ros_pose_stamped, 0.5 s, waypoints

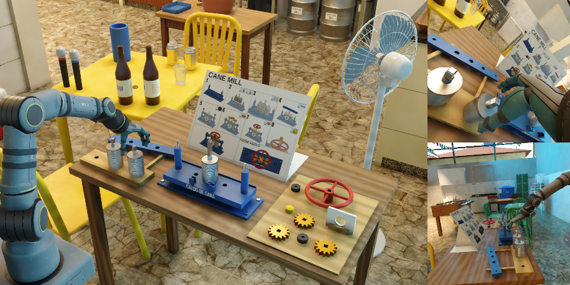R 547 63 117, 0 0 -100, 97 -22 0, 76, tips 13 -5 105, 18 83 105, 4 83 105. Base. Camera -473 -908 985, 72 46 -52, 54 -84 0
pose: {position: {x: 0.5466, y: 0.0632, z: 0.1174}, orientation: {x: 0.783, y: 0.623, z: 0.000, w: 0.001}}
gripper: {position: 0.0756}
thumb: {thumb_x: 0.0125, thumb_y: -0.0050, thumb_z: 0.1045}
index: {index_x: 0.0177, index_y: 0.0833, index_z: 0.1052}
middle: {middle_x: 0.0036, middle_y: 0.0831, middle_z: 0.1049}
base: {forward: 0.0000, left: 0.0000, turn_left: 0.000}

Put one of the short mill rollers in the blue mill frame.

pose: {position: {x: 0.5476, y: 0.0635, z: 0.0959}, orientation: {x: 0.780, y: 0.626, z: 0.000, w: 0.001}}
gripper: {position: 0.0658}
thumb: {thumb_x: 0.0126, thumb_y: 0.0000, thumb_z: 0.1045}
index: {index_x: 0.0177, index_y: 0.0773, index_z: 0.1052}
middle: {middle_x: 0.0036, middle_y: 0.0771, middle_z: 0.1049}
base: {forward: 0.0001, left: 0.0000, turn_left: 0.000}
